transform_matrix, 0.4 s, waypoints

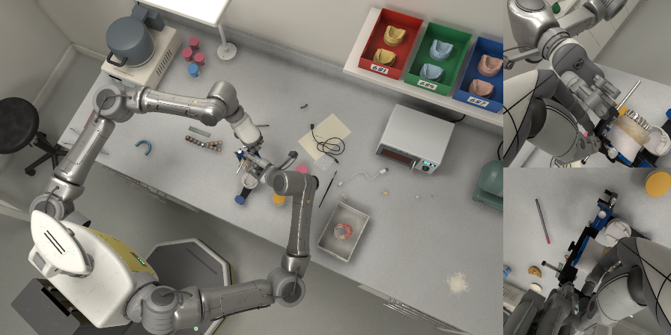R 622 -107 266, 0 100 -5, 0 -5 -100, 0, tips 18 41 122, 21 60 124, 7 49 67, -11 47 60. L 655 -103 279, 3 1 -100, 19 98 1, 1, tips 16 -37 134, 17 -62 136, 6 -47 76, -11 -44 68. Base. Camera 359 -542 1599, 17 28 -95, 61 -78 -12
right matrix: 1.000 0.001 0.005 0.622 -0.005 -0.051 0.999 -0.107 0.001 -0.999 -0.051 0.266; gripper: 0.000; thumb: 0.018 0.041 0.122; index: 0.021 0.060 0.124; middle: 0.007 0.049 0.067; ring: -0.011 0.047 0.060
left matrix: -0.981 0.190 0.034 0.655 0.190 0.982 0.007 -0.103 -0.032 0.013 -0.999 0.279; gripper: 0.001; thumb: 0.016 -0.037 0.134; index: 0.017 -0.062 0.136; middle: 0.006 -0.047 0.076; ring: -0.011 -0.044 0.068
base: 0.000 0.000 0.000

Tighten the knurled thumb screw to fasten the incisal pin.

right matrix: 1.000 0.005 0.004 0.622 -0.004 -0.054 0.999 -0.106 0.005 -0.999 -0.054 0.265; thumb: 0.027 0.061 0.112; index: 0.022 0.043 0.114
left matrix: -0.864 -0.502 0.030 0.655 -0.503 0.865 0.004 -0.103 -0.028 -0.011 -1.000 0.280; gripper: 0.007; thumb: 0.016 -0.035 0.134; index: 0.016 -0.067 0.136
